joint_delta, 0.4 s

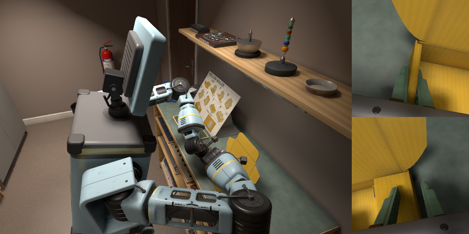R joints 112 34 -112 121 50 -75 100, 484 -131 86, 57 -3 -82, -4 -100 0, 36. L joints 111 14 -126 112 36 -71 118, 492 60 22, 69 1 -73, -2 -100 -3, 9. Torso joints 488. Base. Camera 79 -664 848, 21 81 -55, 96 -27 -3

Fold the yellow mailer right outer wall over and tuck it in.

R447472465493335480581501 L489488487489479489505492 T499 B500500500
